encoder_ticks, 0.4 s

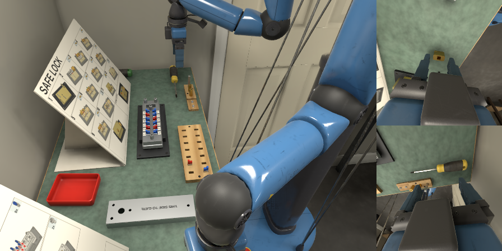R joints 24 -12 119 0 -107 -24, 329 -326 114, 0 0 -100, 0 -100 0, 94. L joints 33 -7 102 0 -95 -115, 340 386 44, 0 0 -100, -99 -14 0, 46. Torso joints 828. Base. Camera 419 570 575, -11 -74 -67, -99 13 2
2320,1907,3407,2048,830,1776,94,2426,1968,3207,2049,967,740,46,828,0,0,2048

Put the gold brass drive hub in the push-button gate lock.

2320,1906,3407,2048,831,1776,94,2427,1970,3173,2049,999,740,46,828,0,0,2048
